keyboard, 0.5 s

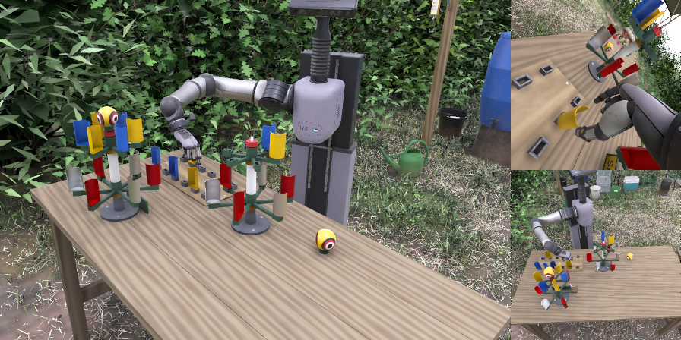R -204 566 1319, 0 100 0, 68 0 -74, 35, tips 12 6 104, 12 72 105, 6 36 62, -8 34 55. Base. Camera 686, 1 41 91, 100 -2 0

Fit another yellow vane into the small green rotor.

> f21 x1 thumb 0 2 0 index 0 -2 0
